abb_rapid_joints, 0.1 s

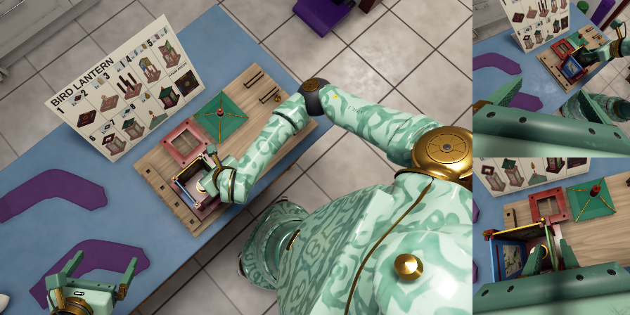R joints 58 18 -88 104 66 -116 138, 433 -51 1023, 48 -13 -87, -26 -97 0, 34. L joints 51 61 -40 104 121 -87 -7, 479 266 1217, 28 -57 -78, -90 -44 0, 110. Torso joints 511. Base. Camera 278 56 1938, 12 -19 -98, -84 -54 0
T_ROB_R: MoveAbsJ [58.0,17.9,-88.1,103.7,66.0,-115.8,138.1], vmax, fine, tool0;
T_ROB_R: g_MoveTo 34.0;
T_ROB_L: MoveAbsJ [51.4,61.5,-40.0,103.7,121.0,-87.1,-6.7], vmax, fine, tool0;
T_ROB_L: g_MoveTo 110.0;
Set_torso [510.5];
Set_base [0.0,0.0,0.0];

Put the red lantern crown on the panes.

T_ROB_R: MoveAbsJ [58.8,18.1,-87.1,106.2,69.2,-119.5,140.4], vmax, fine, tool0;
Set_base [0.2,-0.2,0.0];
